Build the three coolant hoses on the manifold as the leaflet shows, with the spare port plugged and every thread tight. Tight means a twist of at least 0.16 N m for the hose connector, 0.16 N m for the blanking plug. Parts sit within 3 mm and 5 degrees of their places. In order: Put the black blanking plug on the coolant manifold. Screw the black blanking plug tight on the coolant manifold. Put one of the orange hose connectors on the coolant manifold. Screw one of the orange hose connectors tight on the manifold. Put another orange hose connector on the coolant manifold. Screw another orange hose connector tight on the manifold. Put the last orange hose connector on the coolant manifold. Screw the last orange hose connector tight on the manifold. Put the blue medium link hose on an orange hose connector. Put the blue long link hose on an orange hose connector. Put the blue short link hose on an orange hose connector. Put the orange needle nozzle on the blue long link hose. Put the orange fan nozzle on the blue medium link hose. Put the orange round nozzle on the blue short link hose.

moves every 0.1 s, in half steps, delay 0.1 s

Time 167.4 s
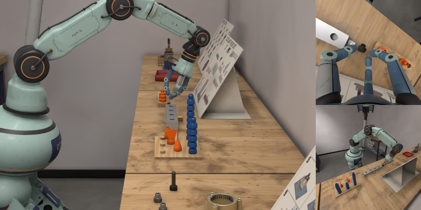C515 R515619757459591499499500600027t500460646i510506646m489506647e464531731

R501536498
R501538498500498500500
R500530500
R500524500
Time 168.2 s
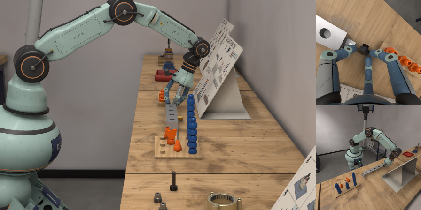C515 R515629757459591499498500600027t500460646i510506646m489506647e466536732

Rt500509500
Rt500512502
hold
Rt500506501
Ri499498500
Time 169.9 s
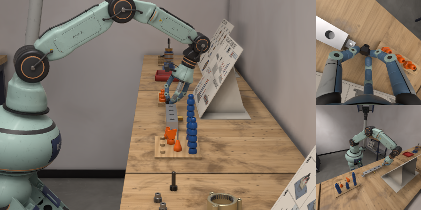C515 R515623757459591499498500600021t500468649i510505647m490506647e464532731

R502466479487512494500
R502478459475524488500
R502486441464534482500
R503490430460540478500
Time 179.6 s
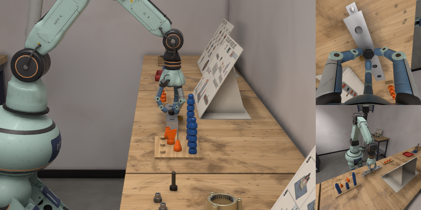C515 R514621704500600500437500578035t500474646i522512645m479512645e444507707

R499500502t500519492i477487488m523487488
Rt500501502i503502502m500500502
R500500500500502500500t500501500i495498499m503499499
Rt500510496i485492493m513493493
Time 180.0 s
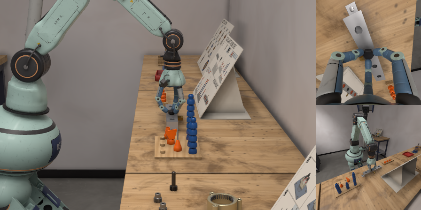C515 R514621704500600500438500578027t500478646i520511645m482510645e444506707

Rt500519490i474486484m524487485
Rt500515493i480489488m519489489
R500500500500504500500
R500500500500522500500t500512495i484490491m515492492
R500500500500544500500t500511495i485491492m514493493
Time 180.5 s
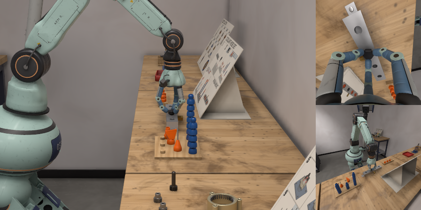C515 R514621704500600500439500579024t500479645i518510645m484509644e444507707

R500500500498572499500
R500502500498598499500
R498502499500608500500t500513494i483491491m515491492
R498500499499608502500t500515493i480489489m517490490
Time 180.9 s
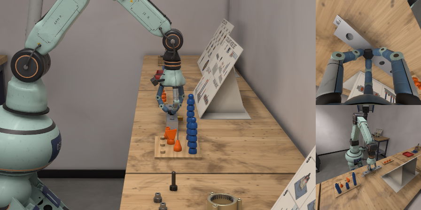C515 R514621704501600500498500600024t500479645i518510645m484510644e444506707

R499502502499608502500t500517492i478488487m520488488
R499502502500610500500t500518491i477487486m521487487
R497502501500612500500
R497502501499610502500
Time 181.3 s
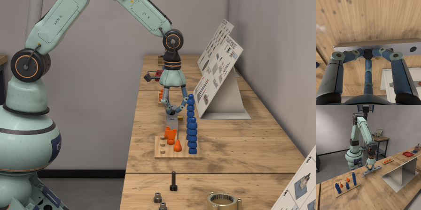C515 R514621704501600500573500568023t500479645i517509645m484509644e444506707

R499502502499608502500
R498502504500610500500
R498502504500610500500
R498502504500610500500
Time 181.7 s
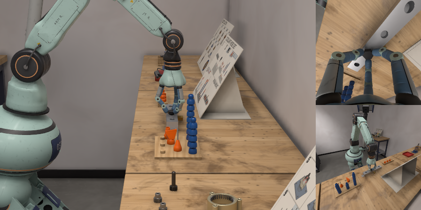C515 R514621703500600500600499491023t500479645i517509645m484509644e444506707

R500502504500610500500
R500502504500608500500
R500502504500608500500
R500502504500610500500
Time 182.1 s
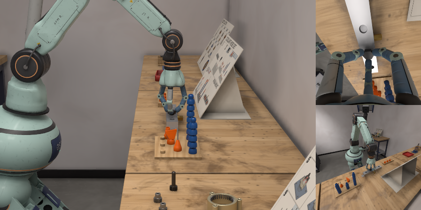C515 R514621703501600500561500421023t500480645i517510645m484510644e444506707

R503502504500612500500
R501502503499610502500t500515492i477490486m520484486
R501502503500610500500
R501502503500610500500i476492486m518482486
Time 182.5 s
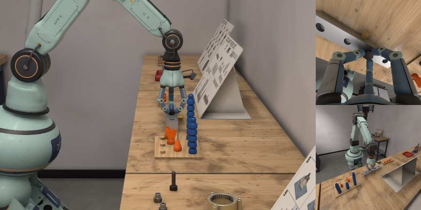C515 R514621704500600500481500402022t500482644i518507644m486512644e444506707

R501502503500608500500
R501502503500610500500i475493486m518481486
R502502501499610502500
R502502501499602502500
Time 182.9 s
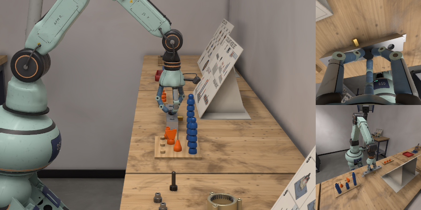C515 R514621704500600500414501449022t500482644i518507644m486512644e445507707

R501502503498562499500
R501502503498522499500i475494486m517480486
hold
hold
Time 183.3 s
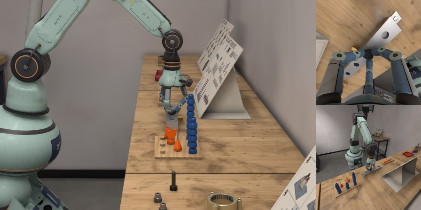C515 R514621704500600500401500485022t500481644i517508644m485511644e444506707

R502502501t500511495i480495490m514485490
Rt500504498i493498497m505495497
R502502501500498500500t500499500i501500500m500501500
R502502501500494500500t500497500i503501500m498502500
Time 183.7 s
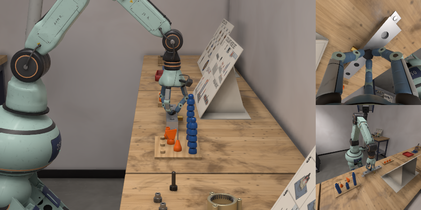C515 R514621704500600500401500485024t500480644i518509645m484512644e444506707

R502502501500476500500t500497500i503501500m498501500
R500502500500454500500
R500500500502426501500m499501500
R500500500503404499500
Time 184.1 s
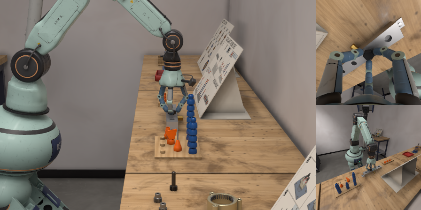C515 R514621704500600500412500453030t500477644i521510645m482513645e445507707

R500500500501394498500i501500500m499501500
R500500500500392500500t500497501i502502501m497501501
R500500500500392500500t500496502i503503502m496501502
R500500500503392499500t500496502i503503501m495501501
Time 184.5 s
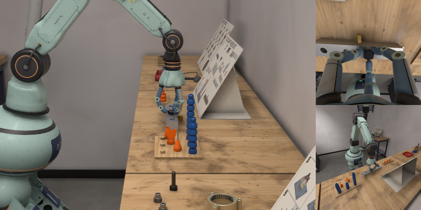C515 R514622704500600500474500403034t500475645i523511646m479514645e445507707

R500500500503392499500t500497501m497500501
R500500500500392500500t500498501i501502501m498500501
R500500500500394500500
R500500500500392500500m499500500
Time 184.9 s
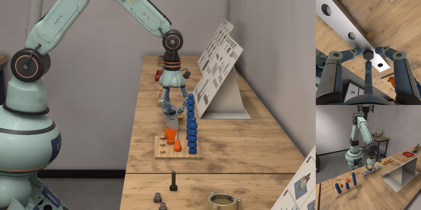C515 R514621704500600500553500415040t500472647i525514647m476514647e445507707

R500500500500392500500
R500500500502390501500
R500500500502392501500
R500500500501392498500
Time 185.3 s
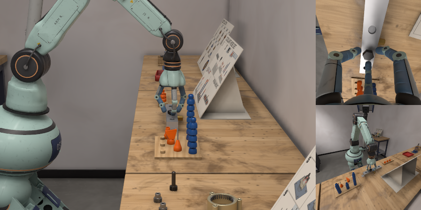C515 R514621704500600500598500482041t500472647i525514647m475514646e445507707

R500500500501394498500
R500500500500394500500
R500500500500392500500
R500500500502392501500
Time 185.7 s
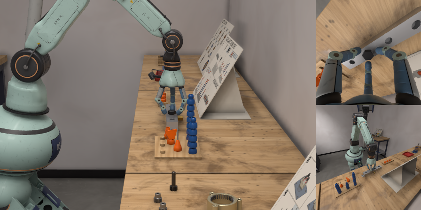C515 R514621704501600500581500559041t500472647i525514647m475514646e444506707

R500500500502392501500
R500500500500394500500
R500500500501392498500
R500500500501392498500
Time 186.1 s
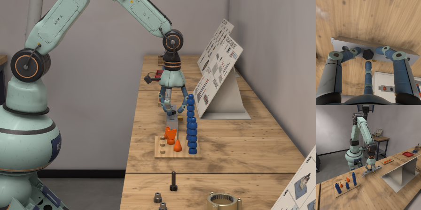C515 R514621704500600500511500599041t500472647i525514647m475514646e445507707

R500500500500394500500
R500500500500392500500
R500500500501392498500
R500500500501400498500
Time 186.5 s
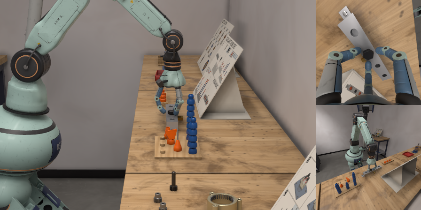C515 R514621704500600500435500576041t500472647i525514647m475514646e444507707

R500500500500438500500
hold
R500500500500496500500
hold
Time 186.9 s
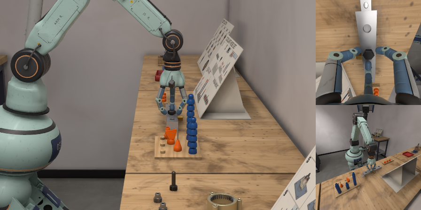C515 R514621704500600500416500555041t500472647i525514647m475514646e445507707

hold
R500500500500502500500t500505500i495497500m504498500
R500498500
Rt500505500i495497499m504498500
Rt500505500i495497499m504498500
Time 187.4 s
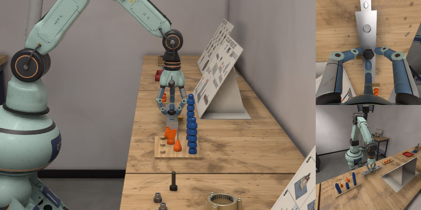C515 R514621704500600500417500555033t500476647i521512647m478513646e444506707

R500500500500502500500t500505500i495497500m504498500
Rt500501500i500499500m504498500
Rm504497500
R500502500500504500500t500506498i493496497m505497498
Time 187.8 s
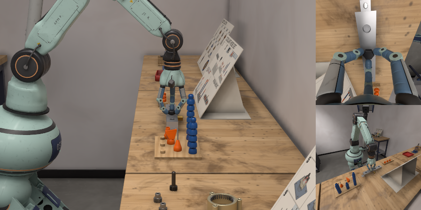C515 R514621704500600500417500556028t500478647i519511647m482511647e444506707

R500502500500522500500t500515494i482490492m514492493
R500500500499544502500t500519491i477487487m519489488
R500500500499572502500i478488488
R500500500500596500500m518489489
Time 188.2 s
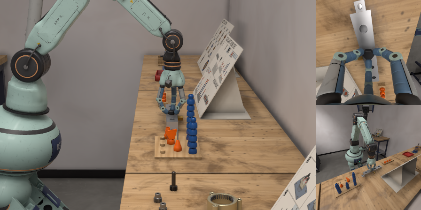C515 R514621704500600500433500574024t500480647i518510647m484510646e445507707

R498500499500606500500i477487487m518488489
R498500499499608502500t500520490i475485485m521487487
R500500500499608502500t500522488i473484482m524485484
R499500502498608499500t500523488i472483481m525485483
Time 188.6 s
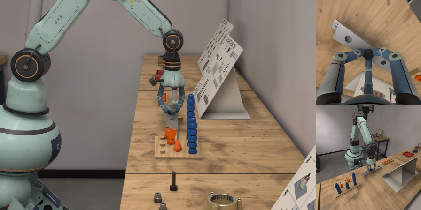C515 R514621704500600500506500600024t500480647i517510647m483510646e445507707

R499500502498608499500
R499500502500608500500
R499500502500610500500
R499498502499608502500
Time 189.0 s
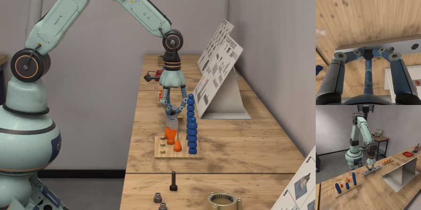C515 R514622703500600500578500562023t500480646i517509646m484510646e445507707

R500498500499606502500i472487482m523483483
R500498500500606500500
R500498500498608499500i471489482m522480483
R499498502498610499500
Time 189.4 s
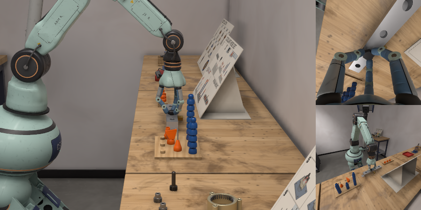C515 R514622703500600500599500486022t500482646i518507646m485512645e445507707

R499498502500608500500
R500498500500608500500i471490482m522480483
R500498500499608502500
R500498500499608502500
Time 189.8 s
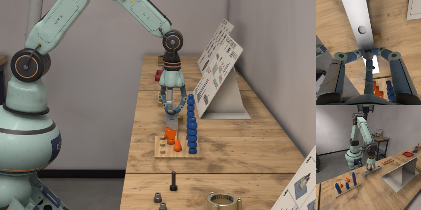C515 R514622703500600500557500418022t500482646i517507646m485512645e445507707

R500498500498608499500i471490482m521479483
R499498502498608499500
R499498502500608500500
R500498500499606502500i470491482m521479483
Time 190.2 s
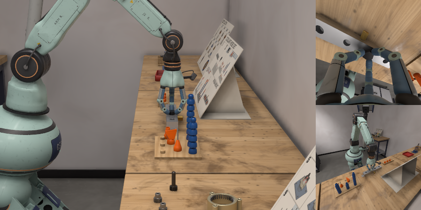C515 R514622704500600500478500402021t500482646i517508646m485511645e445507707

R500498500497608501500
R499498502497608501500
R499498502500608500500
R499498502500600500500
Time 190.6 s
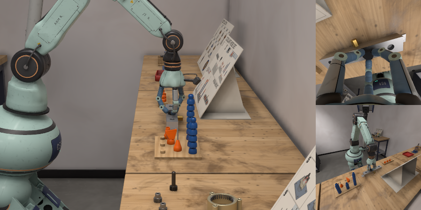C515 R514622703500600500414500449022t500482646i516509646m483510646e445507707

R499498502499562502500
R499498502499520502500
R499498502500504500500
hold
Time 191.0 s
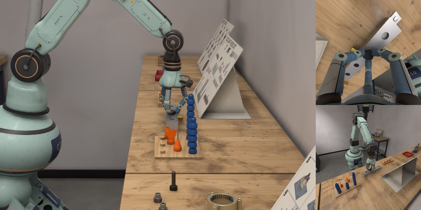C515 R514622703500600500401500485021t500482646i516509646m483510646e445507707

Rt500516492i479491488m519486488
Rt500506498i492497497m507494497
R499498502500498500500t500499500i501500500m499501500
Rt500497500i502502500m497501500
R499500502500494500500t500495499i503502499m496502499
R500500500500476500500t500492500i507504500m493504500
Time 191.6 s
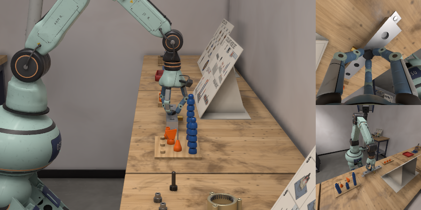C515 R514622704500600500401500485027t500479647i518511647m481511646e445507707

R500500500500454500500t500493500i507504500m495503501
R500500500500424500500i505502500m497502501
R500500500502400501500t500499500
R500500500502388501500
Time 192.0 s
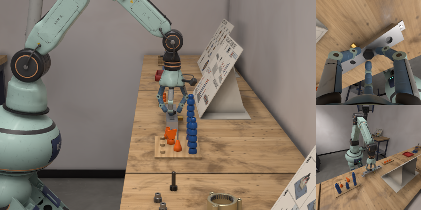C515 R514621704500600500418500443041t500471646i525514646m476514647e445507707

R500500500501386498500
R500500500501384498500
R500500500502386501500
R500500500502386501500
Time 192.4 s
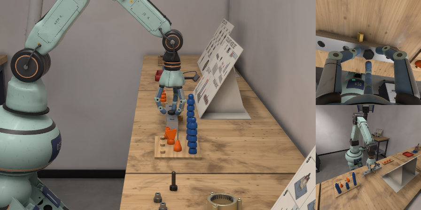C515 R514621704500600500491500400041t500472646i525514646m476514647e445507707

R500500500503386499500
R500500500501386498500
R500500500500384500500
R500500500500386500500
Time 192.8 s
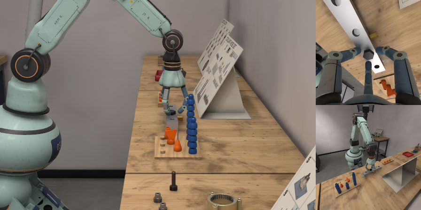C515 R514621704500600500570500429041t500472646i525514646m476514647e445507707

R500502500502386501500
R500500500502386501500
R500500500503386499500
R500500500501386498500
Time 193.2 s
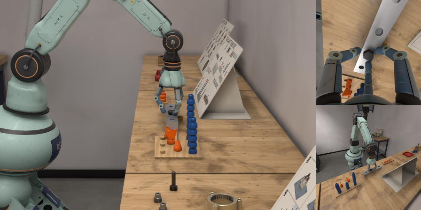C515 R514622704500600500600500508041t500472646i525514646m476514647e445507707

R500500500500384500500
R500500500500384500500
R500500500502386501500
R500500500502386501500
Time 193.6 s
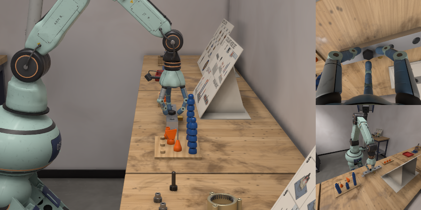C515 R514622704500600500557500582041t500472646i525514646m476514647e445507707

R500500500501388498500
R500500500501386498500
R500500500501384498500
R500500500500384500500
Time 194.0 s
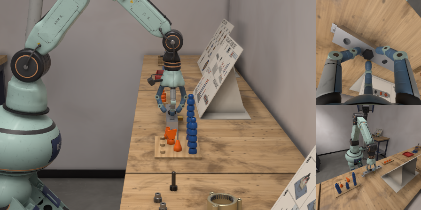C515 R514622704500600500474500597041t500472646i525514646m476514647e445507707

R500500500500394500500
R500500500500434500500
R500500500500476500500
hold
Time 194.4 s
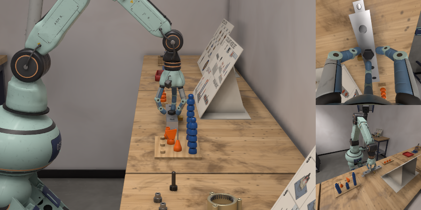C515 R514622704500600500423500563041t500472646i525514646m476514647e445507707

hold
Rt500505500i496498500m504497500
R500500500502502501500
Rt500505500m504497500
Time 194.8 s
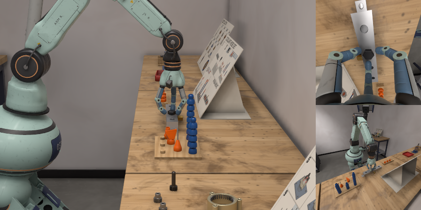C515 R514622704500600500423500563035t500475646i523513646m478512647e445507707

Rt500505500i496498500m505498500
Rt500505500m505498500
R500500500500502500500t500499500i496498500m505498500
Rt500499500m500499500
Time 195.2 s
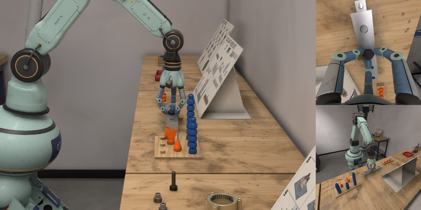C515 R514622704500600500423499564028t500478647i520511646m482511647e445507707

R500500500500504500500t500506498i495497498m506496497
R500500500498522499500t500516494i485491492m517490491
R501500498498544499500t500522490i477487486m525486484
R500500500500574500500t500516492i481490489m520488488
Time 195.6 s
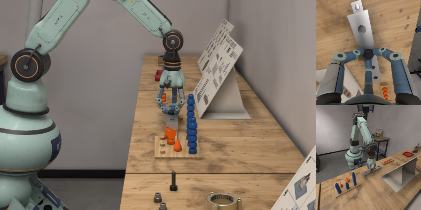C515 R514622704500600500435500576024t500480646i519509646m484511646e445507707

R498500499500602500500m518487489
R498500499499612502500t500517492i477491488m519484487
R498498499499614502500t500519491i474491486m521482485
R497498501499614502500t500521489i472490483m523481482
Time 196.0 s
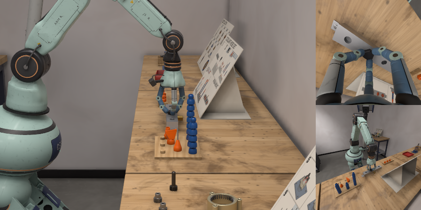C515 R514622703500600500511500599022t500481646i518508645m486511646e445507707

R499500502500616500500
R499498502500614500500i473490484m524481482
R499498502499614502500i473491484
R499498502499616502500
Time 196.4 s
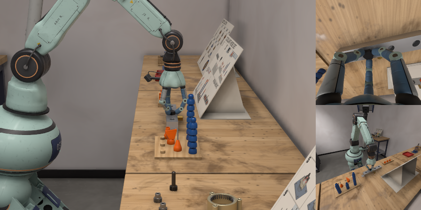C515 R514622703500600500583500555022t500481646i518508645m485511646e445507707

R499498502499614502500
R499498502500614500500
R499498502500614500500i472492484m523480482
R501498503499614502500
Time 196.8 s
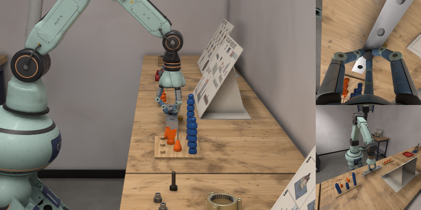C515 R514622703500600500596500472022t500481646i518508645m485511646e445507707

R501498503499616502500
R502498501498614499500
R502498501498614499500
R502498501500616500500
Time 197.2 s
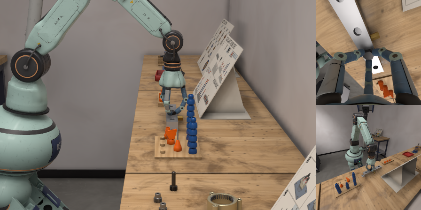C515 R514622704500600500540500408022t500481646i517509645m484510646e445507707

R502498501500614500500
R500498500499614502500
R500498500499614502500
R500498500498614499500
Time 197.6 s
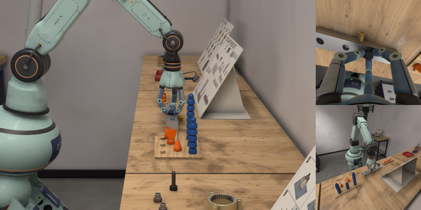C515 R514622704500600501455500411022t500481646i516510645m484510646e445507707

R500498500498614499500
R500498500499616502500
R500498500499606502500
R500498500500566500500
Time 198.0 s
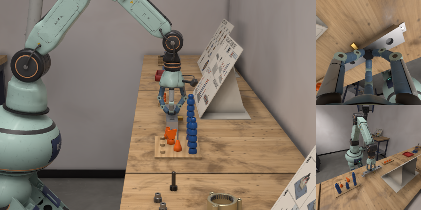C515 R514622704500600501406500466022t500481646i516510645m484510646e445507707

R500498500500522500500
Rt500518491i476493487m521481485
Rt500514493i481496491m516484489
hold
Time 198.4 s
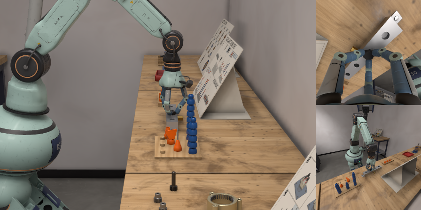C515 R514622704500600501401500485022t500481646i515511645m484510646e445507707

hold
Ri483493491
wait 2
Rt500508497i492496496m509493495
Rt500499500i499500500m501500500
R500498500500498500500t500498500i502501500m498501500
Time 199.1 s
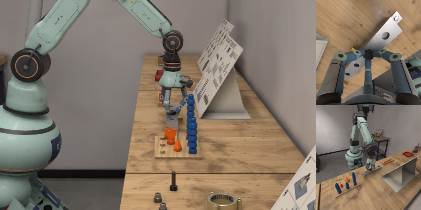C515 R514622704500600501401500485023t500480646i515512645m483509646e445507707

R500498500500494500500t500496500i503502500m497502500
R500500500500478500500t500493500i507503500m493504500
R500500500500456500500t500493500i508502501m493504500
R500500500500426500500i506500501m496503500
